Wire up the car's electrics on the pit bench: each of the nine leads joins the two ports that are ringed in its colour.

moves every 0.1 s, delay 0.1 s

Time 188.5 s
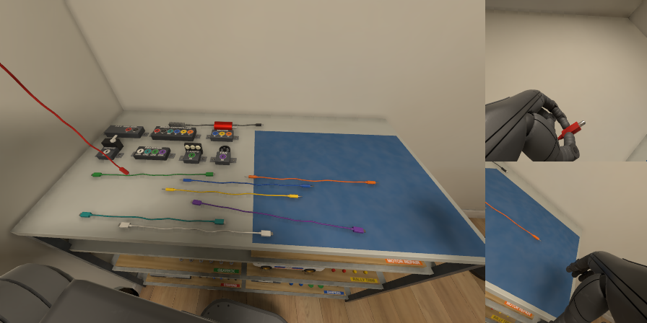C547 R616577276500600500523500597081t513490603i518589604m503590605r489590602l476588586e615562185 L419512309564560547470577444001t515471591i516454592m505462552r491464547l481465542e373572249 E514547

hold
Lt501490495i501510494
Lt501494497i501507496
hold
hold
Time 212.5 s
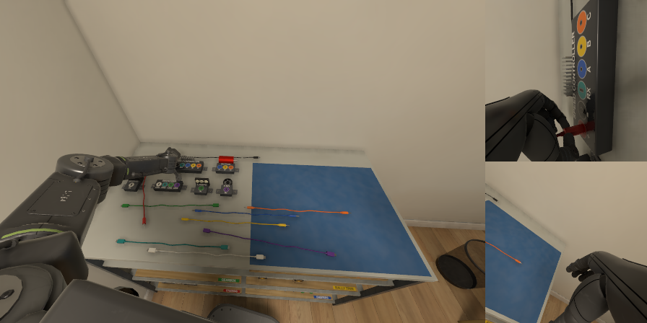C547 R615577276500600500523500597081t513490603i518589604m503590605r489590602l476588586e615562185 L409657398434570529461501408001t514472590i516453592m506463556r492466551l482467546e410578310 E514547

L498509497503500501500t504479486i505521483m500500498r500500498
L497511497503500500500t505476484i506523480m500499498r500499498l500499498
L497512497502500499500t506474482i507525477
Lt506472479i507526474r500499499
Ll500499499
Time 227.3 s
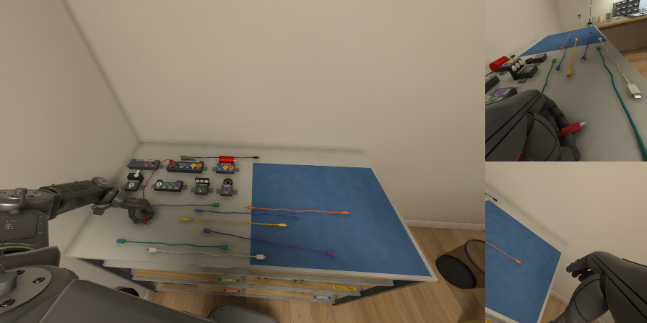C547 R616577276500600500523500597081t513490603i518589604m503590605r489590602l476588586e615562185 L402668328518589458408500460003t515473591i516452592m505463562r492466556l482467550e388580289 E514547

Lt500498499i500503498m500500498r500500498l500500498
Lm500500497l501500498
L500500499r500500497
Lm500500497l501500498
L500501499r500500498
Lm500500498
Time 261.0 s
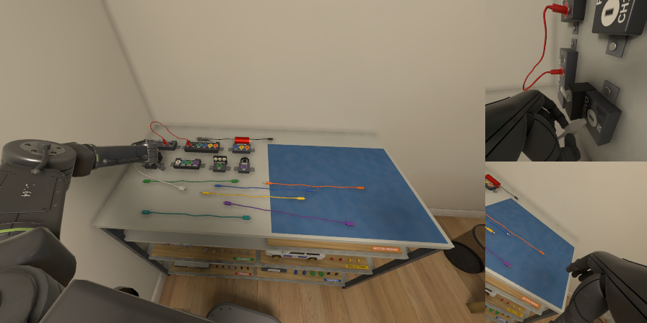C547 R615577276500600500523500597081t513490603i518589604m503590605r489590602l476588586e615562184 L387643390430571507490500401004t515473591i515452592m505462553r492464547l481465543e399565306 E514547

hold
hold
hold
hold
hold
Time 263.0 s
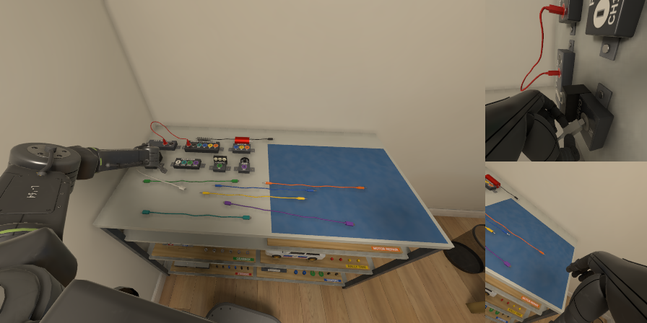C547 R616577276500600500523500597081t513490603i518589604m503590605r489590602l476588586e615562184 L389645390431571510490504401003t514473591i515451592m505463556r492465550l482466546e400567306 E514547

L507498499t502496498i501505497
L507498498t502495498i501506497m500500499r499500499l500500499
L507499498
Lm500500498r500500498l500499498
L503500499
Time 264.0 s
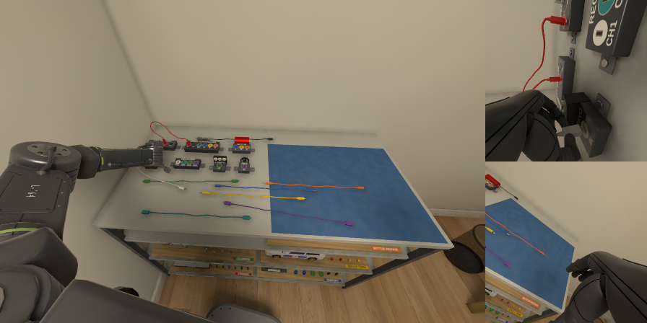C547 R615577276500600500523500597081t513490603i518589604m503590605r489590602l476588586e615562184 L392645390431571510490503401003t515473590i515452592m505463554r492465548l482465544e400567307 E514547

hold
hold
hold
hold
hold
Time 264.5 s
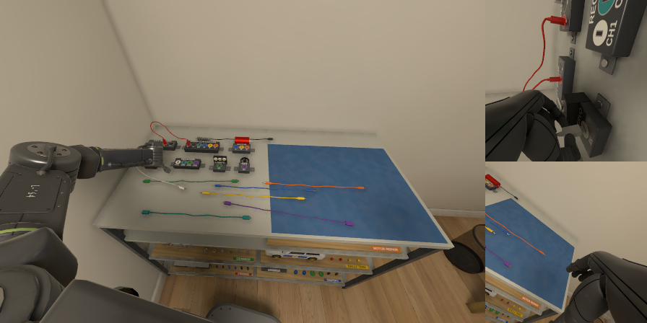C547 R615577276500600500523500597081t513490603i518589604m503590605r489590602l476588586e615562184 L392645390431571510490503401003t515473590i515452592m505463554r492465548l482465544e400567307 E514547

hold
hold
hold
Lt501489495i502511494
Lt502482490i504517488l500500501
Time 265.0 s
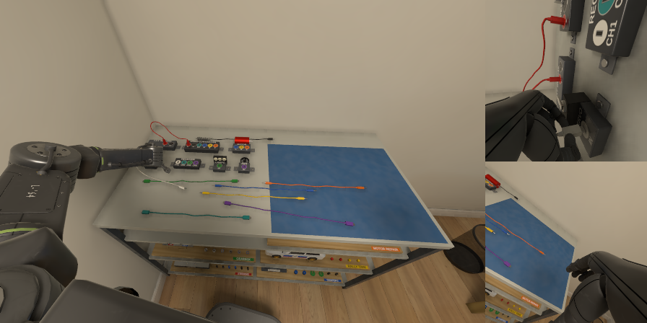C547 R615577276500600500523500597081t513490603i518589604m503590605r489590602l476588586e615562184 L392645390431571510490503401003t515473591i515452592m505463554r492465548l482465544e400567307 E514547

Lt503477486i505521484
Lt503478487i505520485m500499499r500499499l500500499
Lt503478486
L499502499t503477485i505521483
L499503499501500499500m500500499
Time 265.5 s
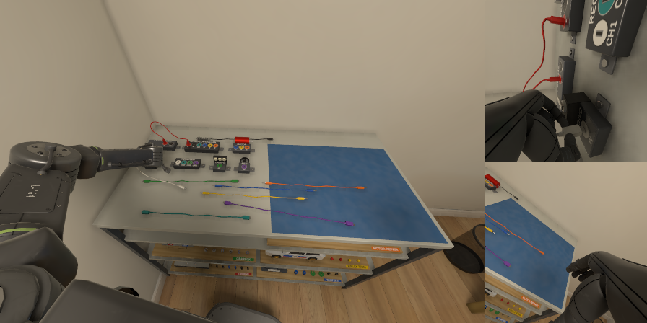C547 R615577276500600500523500597081t513490603i518589604m503590605r489590602l476588586e615562184 L392645390431571510490503401003t515473591i515452592m505462553r492464547l482465543e400567307 E514547

L498505498502500499500t503479487i505520485
L498507498503500499500t503477485i505522483
Lt504477485
L499505499502500500500
hold
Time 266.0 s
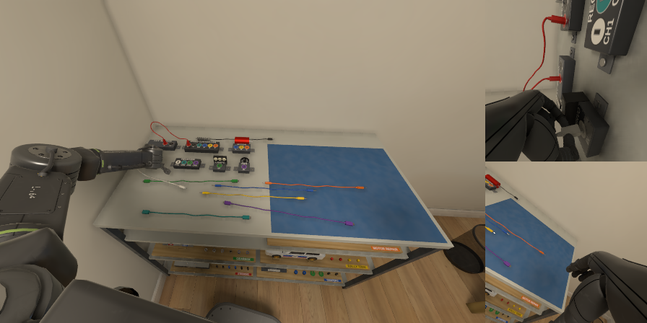C547 R615577276500600500523500597081t513490603i518589604m503590605r489590602l476588586e615562185 L391646390431572512490507401003t514472591i515451592m505462553r492464547l482465543e400568307 E514547

hold
hold
hold
hold
hold
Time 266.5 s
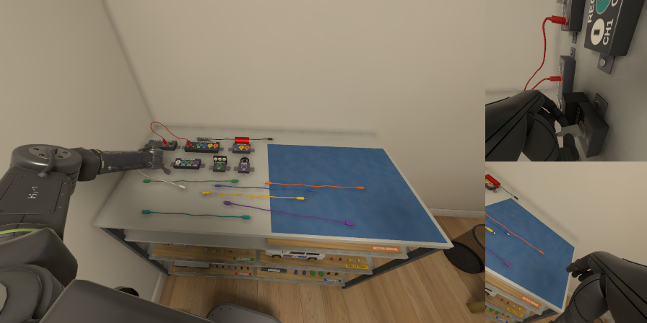C547 R615577276500600500523500597081t513490603i518589604m503590605r489590602l476588586e615562185 L391646390431571512490507401003t514472591i515451592m505462553r492464547l482465543e400568307 E514547

hold
hold
hold
hold
hold
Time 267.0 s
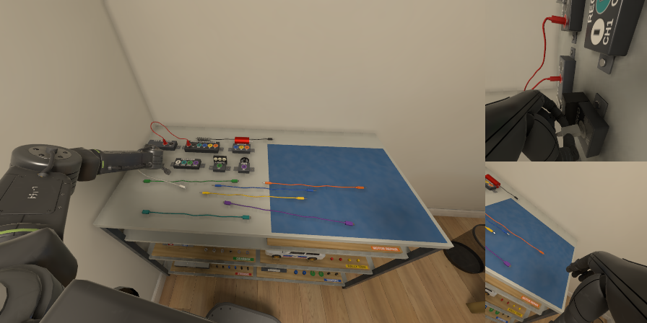C547 R615577276500600500523500597081t513490603i518589604m503590605r489590602l476588586e615562185 L391646390431571512490507401003t514472591i515451592m505462553r492464547l482465543e400568307 E514547

hold
hold
hold
hold
hold
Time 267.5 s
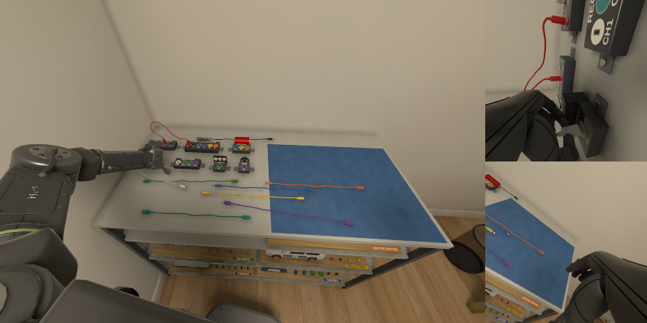C547 R615577276500600500523500597081t513490603i518589604m503590605r489590602l476588586e615562185 L391646390431571512490507401003t514472591i515451592m505462553r492464547l482465543e400568307 E514547

hold
L499506499499500502500t506476483i506523481
L499508499499500504500
L499508499499500504500t506475483
hold
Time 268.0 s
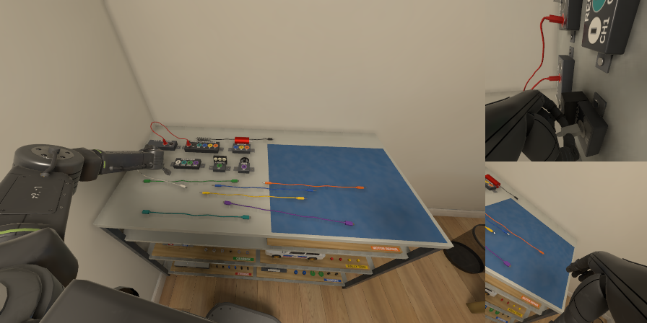C547 R615577276500600500523500597081t513490603i518589604m503590605r489590602l476588586e615562185 L391646390429569512490507401003t515472591i515452592m505462553r492464547l482465543e401569307 E514547

Lt504475483i506524481
hold
hold
hold
hold
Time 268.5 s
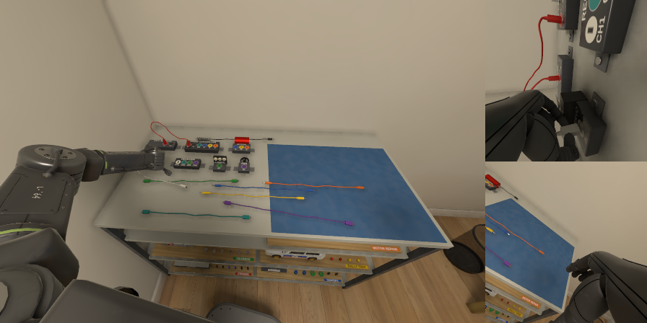C547 R615577276500600500523500597081t513490603i518589604m503590605r489590602l476588586e615562185 L391646390428569512490507401003t514472591i515451592m505462553r492464547l482465543e401569308 E514547

hold
hold
L500503500i506524480e501496501
L500500499500500500500t503480487i505520485m500500502r500501501l500500501
L500499499t501491495i502508494m500501506r500502503l501502502
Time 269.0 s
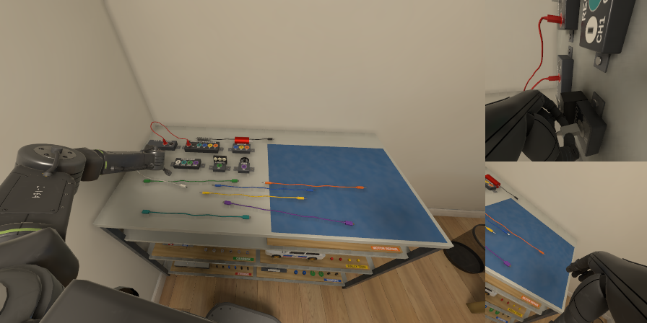C547 R615577276500600500523500597081t513490603i518589604m503590605r489590602l476588586e615562185 L391645390428569512490507401003t514472591i515452592m505462553r492464547l481465543e401567308 E514547

Lt500501499i500497499m500500507r500503506l501502506
L499498500499500499500t500503500i499495499m500500505r500501506l500501504
L498496500i499495500m500500504r500500505l500500503
L498491501500501498500i499496500m500501503r499499504
L498489500500501498500r500500502l500500501
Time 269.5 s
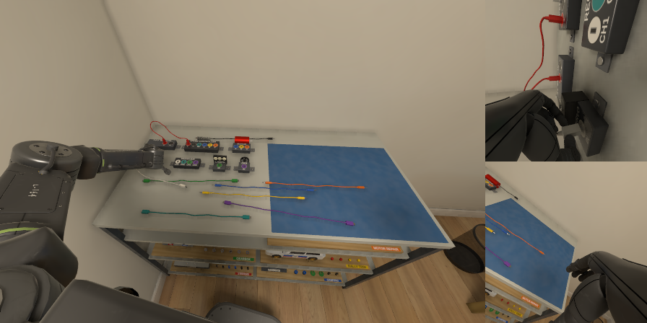C547 R615577276500600500523500597081t513490603i518589604m503590605r489590602l476588586e615562184 L391644390429570512490506401007t514475591i515446592m506463561r492466555l482467548e400566306 E514547

L499490500i500501500l500500501
L499494499500500499500i500501500l500500501
hold
Lt500499500l501500501
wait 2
Lt500496500i501505500
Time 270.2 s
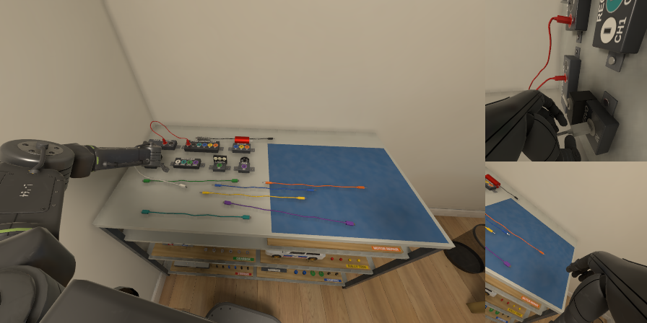C547 R615577276500600500523500597081t513490603i518589604m503590605r489590602l476588586e615562184 L391642390430571512489507401007t514474591i515446592m506464562r492466556l483467550e399565306 E514547

hold
Li500505500
Lt500503500i500505500
Li500505500
Li501505500
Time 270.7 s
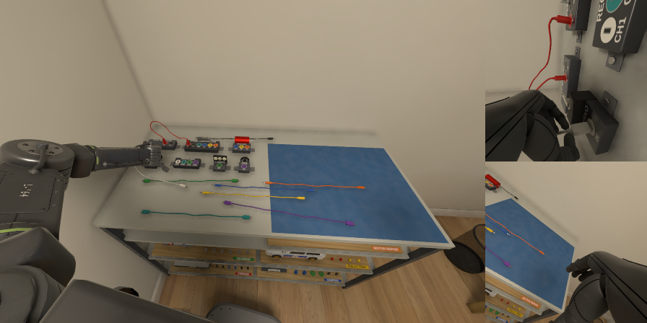C547 R615577276500600500523500597081t513490603i518589604m503590605r489590602l476588586e615562184 L391642390430571512489507401003t514474591i516454592m506464562r492466556l483467550e399565306 E514547

Li501505499
Li501505499
Li500505499
Lt500496499i500501499
Lt501490496i501505496m500500498r500500498l500500499
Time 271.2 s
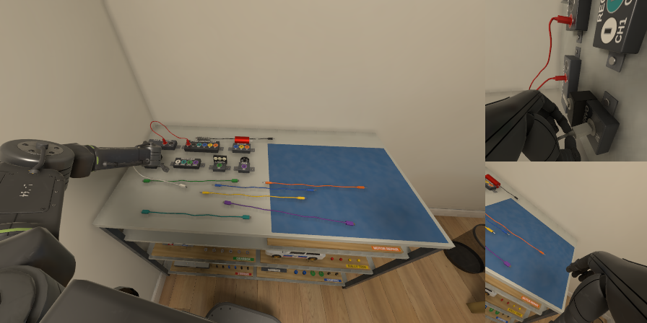C547 R615577276500600500523500597081t513490603i518589604m503590605r489590602l476588586e615562184 L391642390430571512489507401001t514475591i516460591m506464562r492466556l483467550e399565306 E514547

L499501499t502485494i502509493m500500497l500500498
L500501499t501489496i501508495r500500497
L500503499t501489495i501509494m500500497l500500498
L500504499t502488494i502511492m500500497r500500498l500500498
L500507500t502486493i502513491r500500498
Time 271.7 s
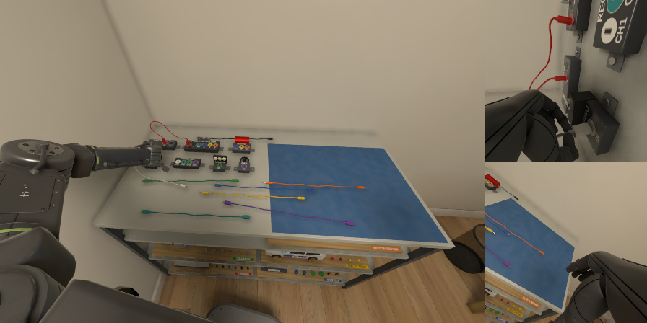C547 R615577276500600500523500597081t513490603i518589604m503590605r489590602l476588586e615562185 L391642390430571512490507401000t514471590i517459591m506464558r492466553l482467547e399565306 E514547

L499509500t503484492i503514490m500500497r500500498l500500498
L499511499t503483490i503515488r500500498
L498513499m500500498r500500498l500499498
L498512499m500499498r499500498
L498513498t503484491r499500498l500499498
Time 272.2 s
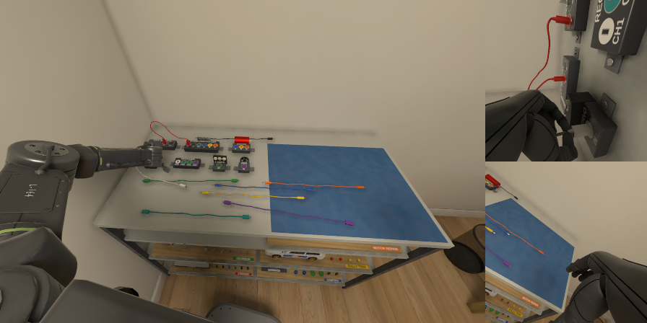C547 R615577276500600500523500597081t513490603i518589604m503590605r489590602l476588586e615562185 L391643391430571513490507401000t513470589i516458590m506463554r492466550l482466544e400566307 E514547

hold
hold
Li503516490r500499499l500499499
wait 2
L497514499
L496515500r500499499
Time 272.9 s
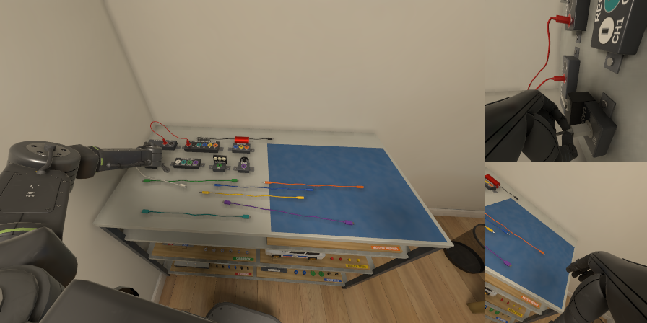C547 R615577276500600500523500597081t513490603i518589604m503590605r489590602l476588586e615562186 L391643392431571513490508401000t513470589i516458590m506463553r491465548l482465543e400566308 E514547

hold
hold
L498515500
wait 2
L499507499500500500500i503515491r500499500
L500501499t503490495i502509495m500500501r500500501l500500501
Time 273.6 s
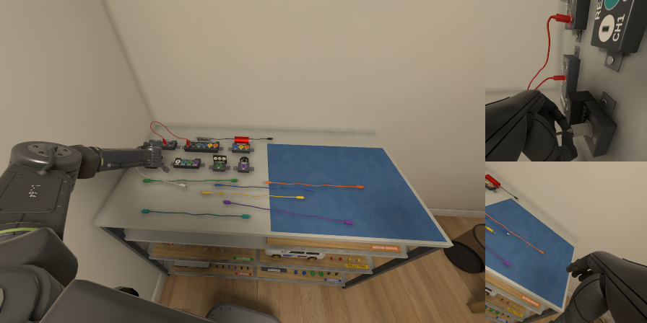C547 R615577277500600500523500597081t513490603i518589604m503590605r489590602l476588586e614562186 L390643392431571513490508401000t513470589i516458589m506463553r492465547l482465543e399567308 E514547

L499499499t501500500i499496501m500502503r500501503l501502504
L499499499t501507502i498487502m500501505r500502507l500501505
L501498499t501509503i498485502r500501505l501502506
L502496499t501509502i498487501m500500503
L504492498t501507501i499495501m500500505r500500502
